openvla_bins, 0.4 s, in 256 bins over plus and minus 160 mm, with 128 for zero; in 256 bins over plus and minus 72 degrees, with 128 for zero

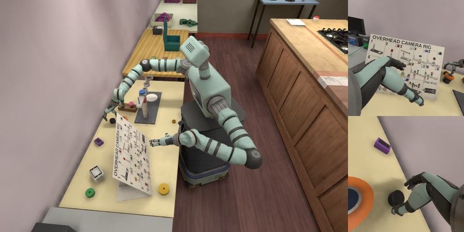R -457 14 1357, 1 71 70, -91 29 -28, 62, tips 13 2 105, 18 76 105, 3 76 105. L -81 120 1006, -45 -6 89, 83 -39 40, 81, tips 13 10 103, 18 -89 104, 3 -89 105. Base. Camera 1762, -1 -71 -70

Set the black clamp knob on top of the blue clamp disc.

128 139 140 128 128 128 164 128 132 128 128 123 128 128 123 128 128 128 128 128 128 128 255 128 128 128 128 128 128 128 128 128 128 128 128
